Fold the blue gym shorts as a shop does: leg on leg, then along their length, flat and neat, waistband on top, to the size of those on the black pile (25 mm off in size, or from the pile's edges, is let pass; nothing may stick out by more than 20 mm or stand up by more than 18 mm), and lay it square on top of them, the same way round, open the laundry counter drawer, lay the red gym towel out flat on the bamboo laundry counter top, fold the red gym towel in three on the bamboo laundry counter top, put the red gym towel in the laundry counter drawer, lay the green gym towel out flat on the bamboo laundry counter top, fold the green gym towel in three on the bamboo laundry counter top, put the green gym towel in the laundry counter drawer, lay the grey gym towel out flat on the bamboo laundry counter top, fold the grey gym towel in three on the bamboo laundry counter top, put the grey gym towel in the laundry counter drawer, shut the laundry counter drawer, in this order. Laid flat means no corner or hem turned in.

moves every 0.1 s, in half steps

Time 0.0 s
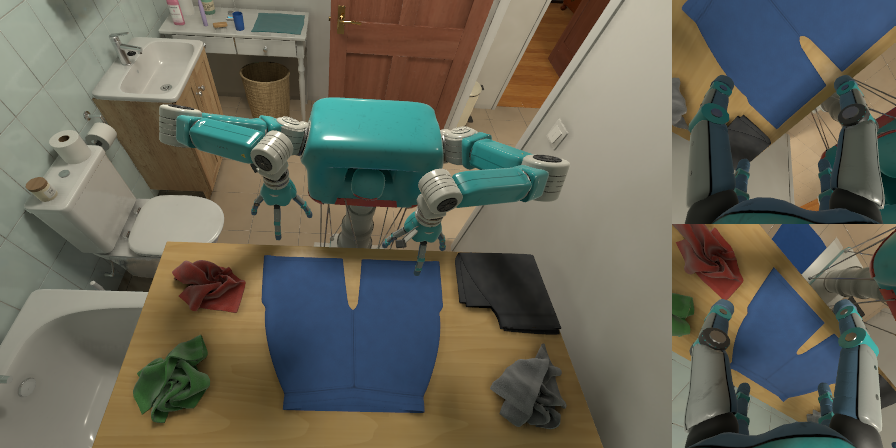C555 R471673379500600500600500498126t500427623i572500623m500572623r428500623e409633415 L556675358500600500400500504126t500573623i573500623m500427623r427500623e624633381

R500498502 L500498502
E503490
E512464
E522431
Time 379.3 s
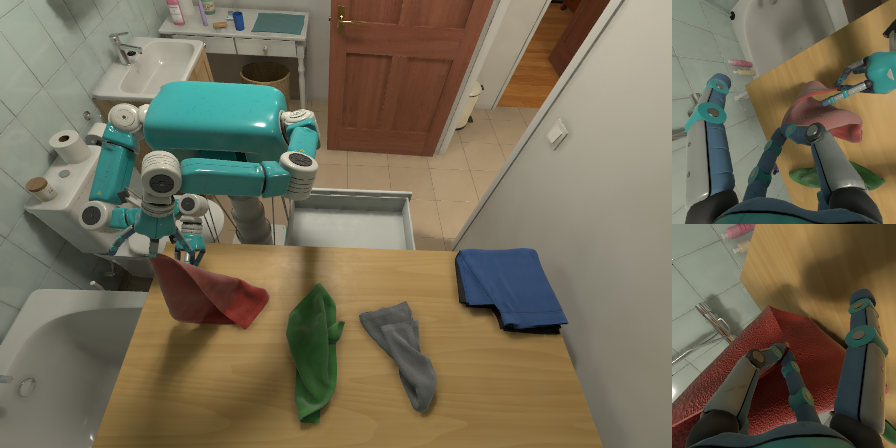C555 R399728359498553415597522511000t500492626i585500617m500504627r414500617e328711398 L401666344466588468465520592000t500504622i575500622m500497623r417500619e481646388

Ri494500503
Ri495500503
Ri494500503
hold
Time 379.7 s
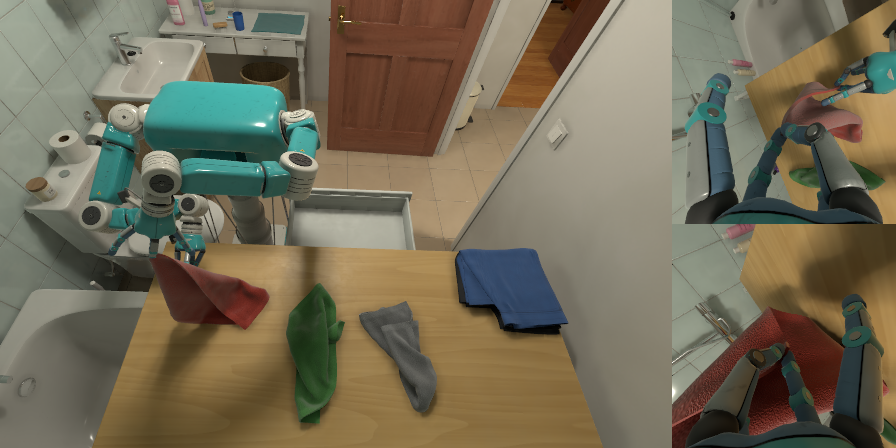C555 R399728359498553415597522511000t500492626i579500621m500504627r415500618e328711398 L401666344466588468465520592000t500504622i575500622m500497623r417500619e481646388

Ri497500501
hold
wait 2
R496486494498494506500 L508486496496502498500
R490476486498490510500 L514476490492504496500
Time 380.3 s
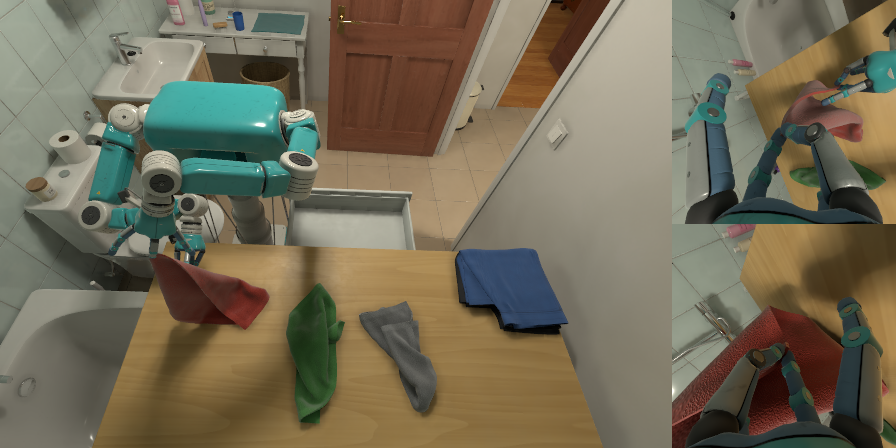C555 R398727358498553415596524513000t500492626i575500622m500504627r415500618e327710398 L401665344466588467466521592000t500504622i575500622m500497623r417500619e481645388

R488470484498486514500 L518470485490506496500
R485466482498484516500 L520470483490506496500
R485462480496484516500 L523470481490508494500
R483460478496484516500 L525470481488508494500
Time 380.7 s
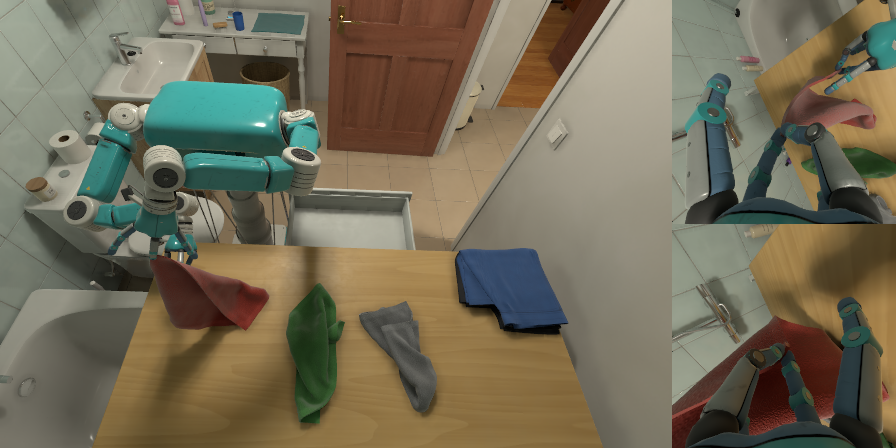C555 R395720354502551414591535523000t500492626i575500622m500504627r415500618e322702396 L406659339467587462472529591000t500504622i575500622m500497623r417500619e483642389

R479456479497482518500 L527468479486508494500
R477454477497482518500 L529466479486508494500
R475452475497480520500 L531468479486510492500
R475448475499480520500 L533470479486510492500
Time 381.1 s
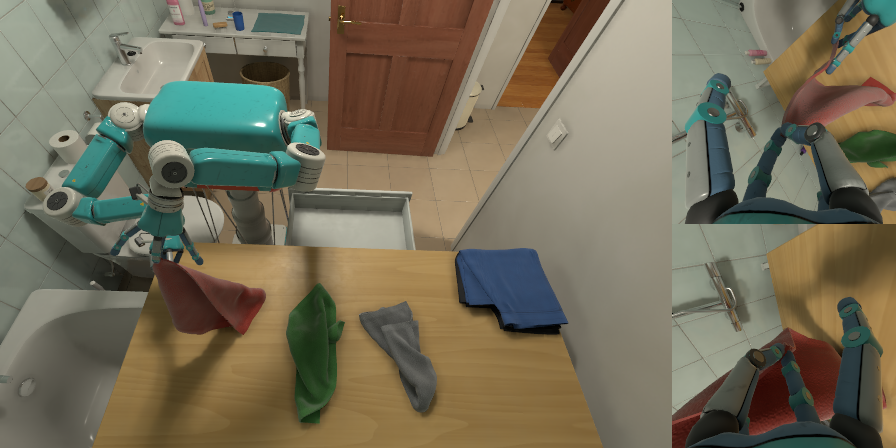C555 R391711348507550414581548534000t500493626i575500622m500504627r415500618e314692395 L412653334468584456479540589000t500504622i575500622m500497623r417500619e486640390

R475446473499480520500e462440503 L535472481486508494500
R473444473497480520500 L535474481486508494500
R473442473497480520500 L533478481486510492500
R473440473497480518500 L533480481486510492500
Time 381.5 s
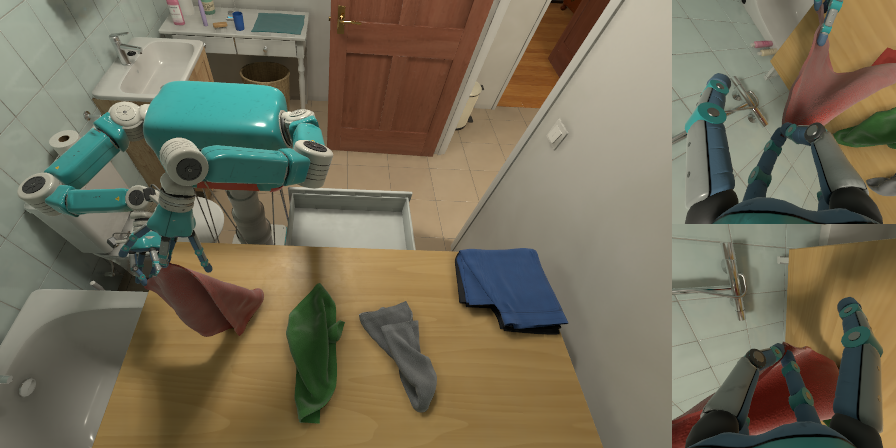C555 R385699342513550414566560545000t500493625i575500622m500504627r415500618e306680396 L420648329469580449488550586000t500504622i575500622m500497623r417500619e490639392

R475438473497482518500 L533482481486508494500
R477436473497482520500 L532484483486508494500
R477436473497482520500 L530486483488510494500
R477436473497480518500 L528486483488510494500
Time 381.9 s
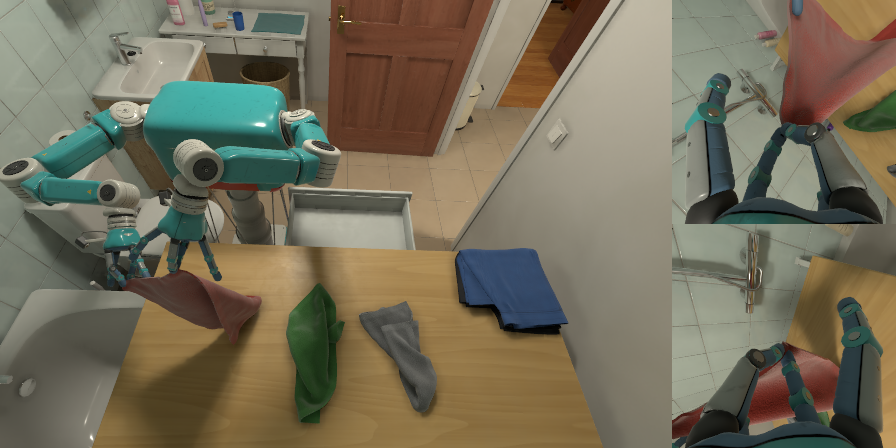C555 R380686335518550415550570551000t500493625i575500622m500503627r415500618e301669399 L427645324469576443496558581000t500504622i575500622m500497623r417500619e495639392

R481436471499480518500 L526488485486508494500
R485434472499482518500 L524490487486508494500
R487434472497482518500 L524490485488508494500
R487436472497482518500 L520488485488508494500
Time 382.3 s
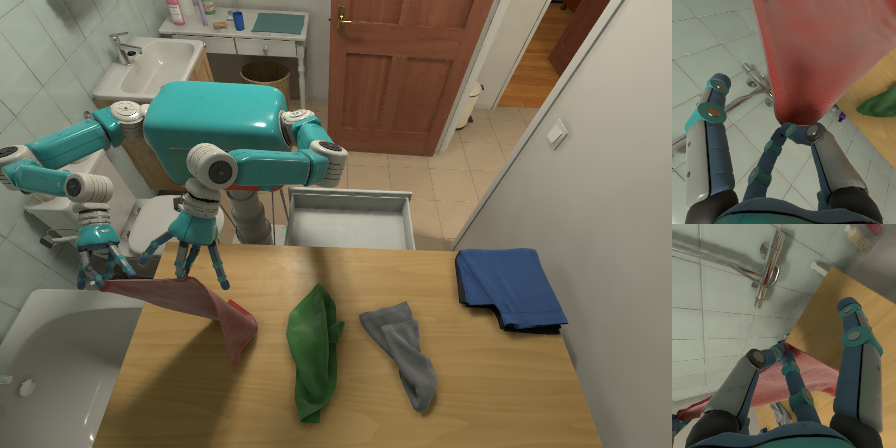C555 R377672329523551417532576556000t500493625i575500622m500503627r415500618e299660402 L432643320468572438504566575000t500504622i575500622m500497623r417500619e499640393

R489436472497482518500 L516490486488508492500
R491438474497482518500 L516490486488508492500
R493440474497484518500 L516490486488508494500
R495440474497484518500 L512488486488508496500
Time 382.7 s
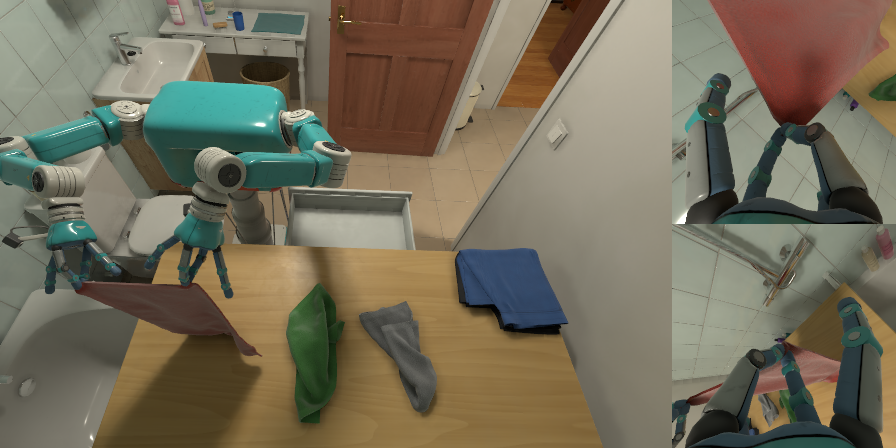C555 R375659322527552419514581557000t500493625i575500622m500503627r415500618e301652402 L435641316467568434512572568000t500504622i575500622m500497623r417500619e501640393

R497442474497482518500 L510488486488508494500
R497444476497484518500 L510486486488508494500
R497446478496484516500 L510486488488508494500
R499450478498484516500 L508486488488506494500
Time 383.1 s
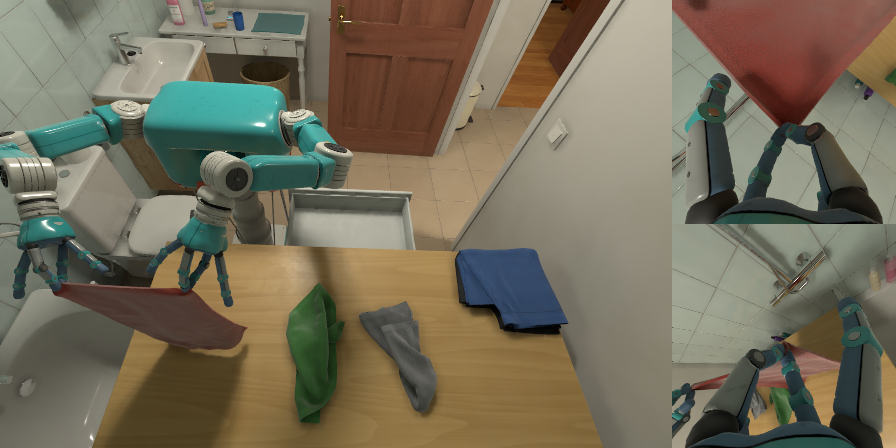C555 R374647316530554422496583556000t500493625i575500622m500503627r415500618e306647401 L437639313466563430519577561000t500504622i575500622m500497623r417500619e502641393

R499452478498486516500 L506486488490506496500
R501454480496486514500 L504486488490506496500
R502458484496486512500 L506486488490506496500
R502464486498490512500 L504486492492506496500
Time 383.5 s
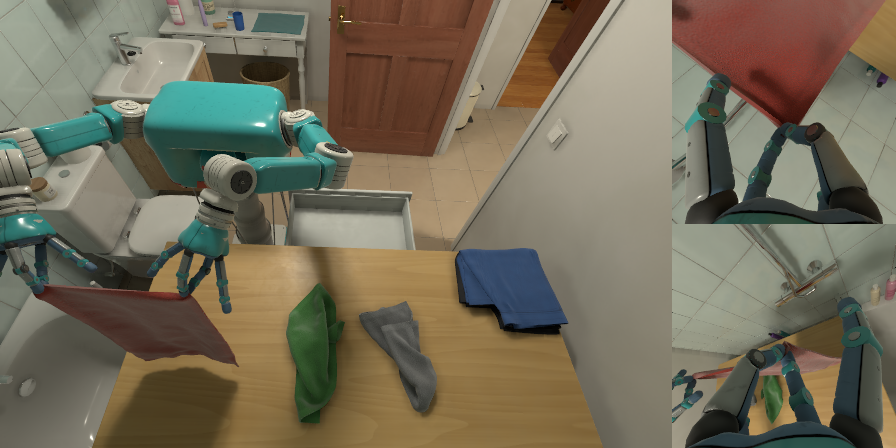C555 R375638311533557424481582553000t500493625i575500622m500503627r415500618e313642399 L438636309464558427524581553000t500504622i575500622m500497623r417500619e502641393

R502476492498494508500 L502490496
hold
hold
hold
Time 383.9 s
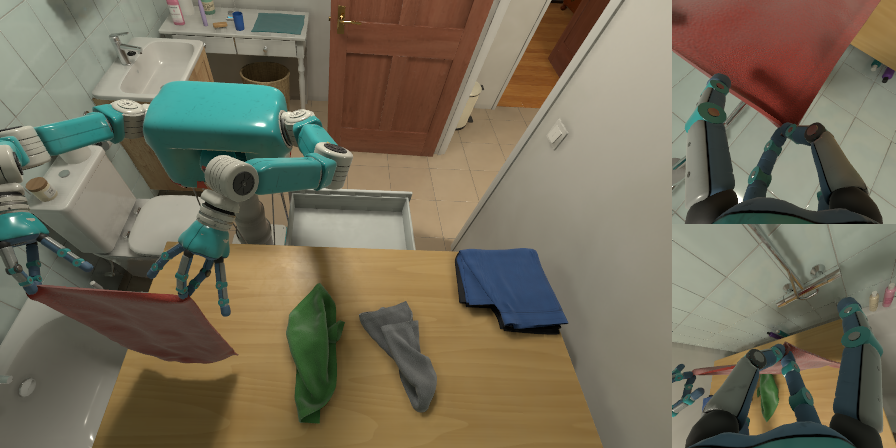C555 R375636310533557425477582552000t500493625i575500622m500503627r415500618e316641399 L439636308464557427525582552000t500504622i575500622m500497623r417500619e501641393

hold
E500499
E500485
E500462
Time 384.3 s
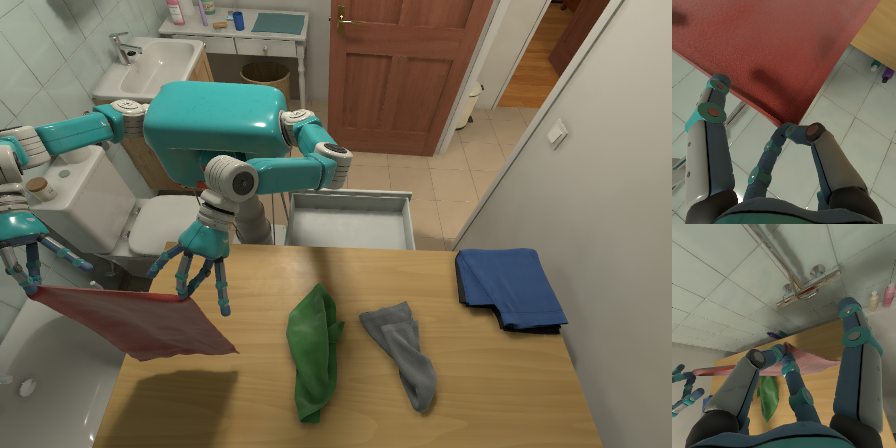C555 R375636310533557425477582552000t500493625i575500622m500503627r415500618e316641399 L438636308464557427525582552000t500504622i575500622m500497623r417500619e501641393

E500441
E500438
E500456
hold
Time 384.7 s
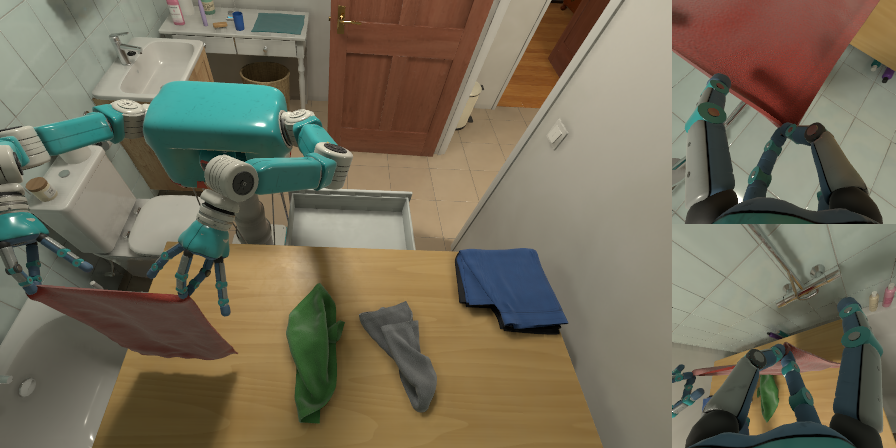C555 R375636310533557425477582552000t500493625i575500622m500503627r415500618e316641399 L438636308464557427525582552000t500504622i575500622m500497623r417500619e501641393

hold
hold
hold
hold
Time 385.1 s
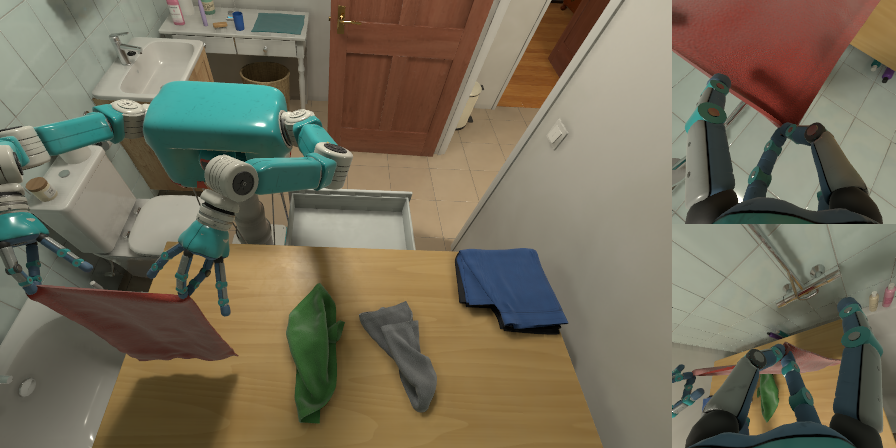C555 R375636310532557425477582552000t500493625i575500622m500503627r415500618e316641399 L438636308464557427525582552000t500504622i575500622m500497623r417500619e501641393

hold
hold
hold
hold
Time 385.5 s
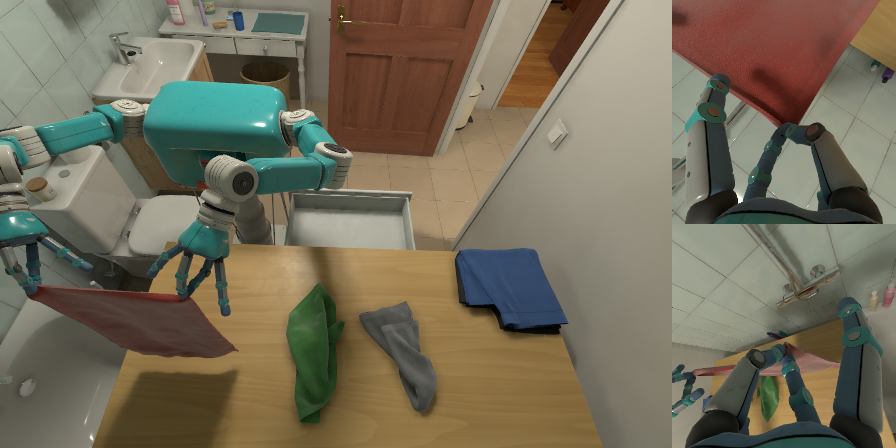C555 R375636310532557425477582552000t500493625i575500622m500503627r415500618e316641399 L439636308464557427525582552000t500504622i575500622m500497623r417500619e501641393

hold
hold
hold
hold
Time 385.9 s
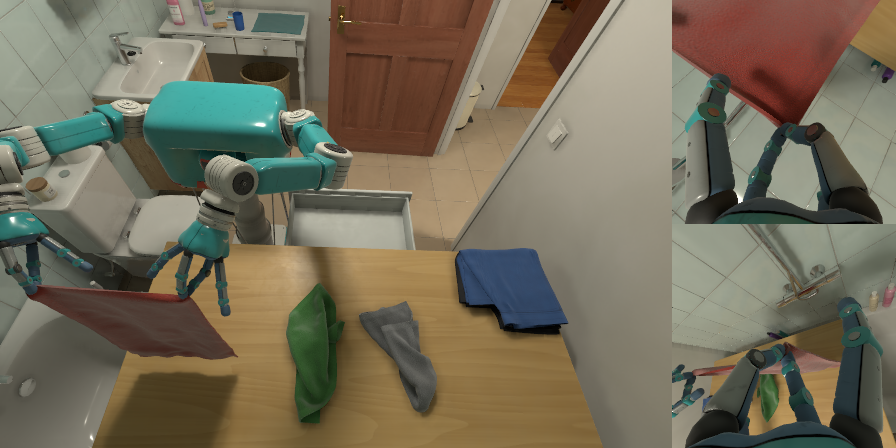C555 R375636310532557425477582552000t500493625i575500622m500503627r415500618e316641399 L439636308464557427525582552000t500504622i575500622m500497623r417500619e501641393

hold
hold
hold
hold
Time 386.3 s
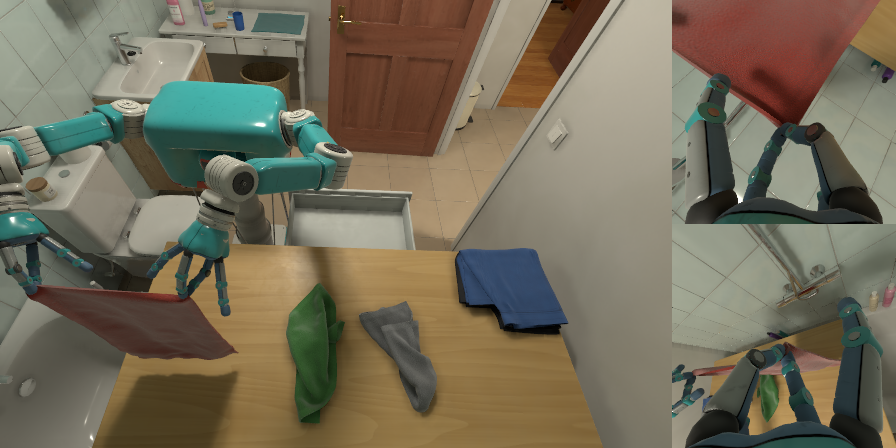C555 R375636310533557425477582552000t500493625i575500622m500503627r415500618e316641399 L439636308464557427525582552000t500504622i575500622m500497623r417500619e501641393

hold
hold
hold
hold
